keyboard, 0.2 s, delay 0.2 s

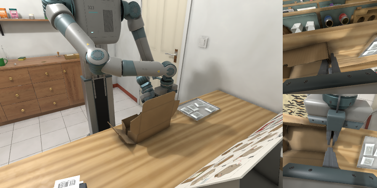R 141 489 747, 1 100 1, 82 -2 57, 0. L 129 537 771, 43 73 -54, 82 -6 57, 10. Base. Camera 567, 1 45 89, 100 -2 0

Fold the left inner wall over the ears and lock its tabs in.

L> z15
